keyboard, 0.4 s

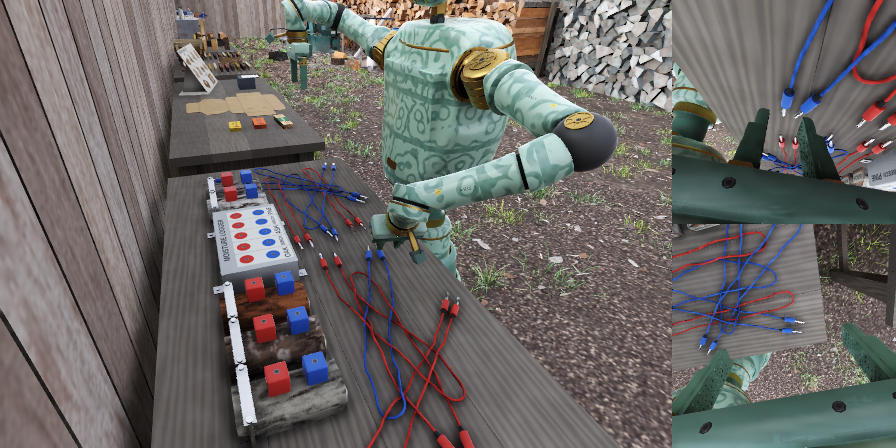R -122 256 1344, 0 100 0, -33 0 94, 110. L 126 511 764, -8 82 56, -99 1 -15, 30. Base. Camera 578, 0 51 86, 100 0 0

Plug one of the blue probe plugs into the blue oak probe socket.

L> d3 f11 s5 i1 q2
